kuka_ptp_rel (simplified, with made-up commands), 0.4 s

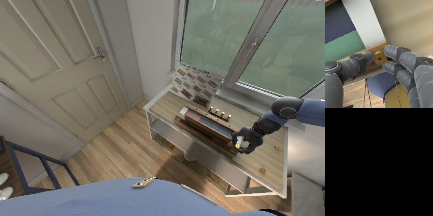R joints 105 68 -127 132 -69 -11 -68, 497 -395 830, 0 0 -100, -78 -63 0, 17, tips 0 -22 177, 15 18 179, -15 18 179. Torso joints 703. Base. Camera 130 10 1514, 63 15 -76, 23 -97 -1

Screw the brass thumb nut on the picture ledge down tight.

PTP_REL {A1 -0.36, A2 0.26, A3 0.57, A4 0.02, A5 -0.26, A6 -0.01, A7 7.48}
GRIP(0.2)
SET_thumb({thumb_x 0.0, thumb_y 19.7, thumb_z -8.6})
SET_index({index_x 0.0, index_y -12.3, index_z -5.6})
SET_middle({middle_x 0.0, middle_y -11.5, middle_z -5.9})
